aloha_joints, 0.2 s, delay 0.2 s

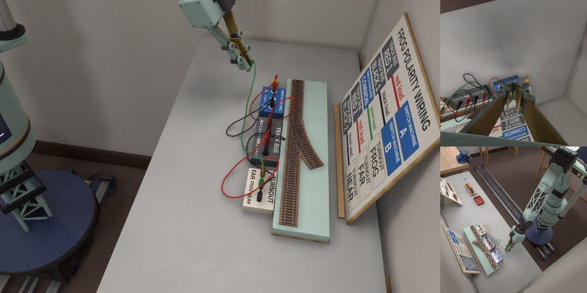R joints -51 35 119 36 -4 2, 555 624 992, 33 35 -88, -26 93 27, 10. Torso joints 157. Base. Camera 1155 -53 1595, -49 48 -73, 70 72 0
[-0.886, 0.610, 2.082, 0.622, -0.063, 0.039, 0.06, 0.157, 0.000, 0.000, 0.000]

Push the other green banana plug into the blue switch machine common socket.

[-0.911, 0.669, 2.130, 0.519, -0.343, -0.082, 0.03, 0.157, 0.000, 0.000, 0.000]
